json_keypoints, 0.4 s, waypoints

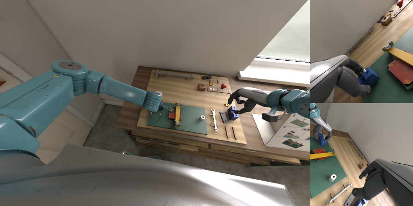R 411 -290 199, 0 0 -100, 94 35 0, 19, tips 15 23 124, 15 71 126, 7 43 74. L 451 50 57, 0 2 -100, -100 -1 0, 33, tips 15 -23 124, 24 -70 126, 7 -71 126. Base. Camera 130 12 588, 53 9 -85, 17 -99 0
{"right": {"points": [410.6, -289.8, 319.1, 392.5, -296.7, 199.1, 429.3, -283.2, 199.2], "thumb": [15.0, 22.8, 124.4], "index": [15.2, 70.6, 125.8], "middle": [6.6, 43.4, 73.6]}, "left": {"points": [450.6, 48.0, 176.6, 424.0, 49.9, 56.6, 477.2, 50.6, 56.6], "thumb": [15.2, -22.6, 124.4], "index": [23.9, -70.4, 125.7], "middle": [6.7, -71.3, 125.7]}, "base": [0.0, 0.0, 0.000]}

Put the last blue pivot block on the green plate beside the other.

{"right": {"points": [410.6, -289.8, 319.2, 392.4, -296.8, 199.2, 429.3, -283.2, 199.2], "thumb": [15.2, 22.6, 124.4], "index": [15.2, 71.1, 125.8], "middle": [6.6, 43.5, 73.8]}, "left": {"points": [451.0, 48.2, 216.8, 424.4, 50.1, 96.8, 477.6, 50.8, 96.8], "thumb": [15.0, -22.3, 124.4], "index": [23.4, -70.4, 125.7], "middle": [6.6, -71.5, 125.7]}}
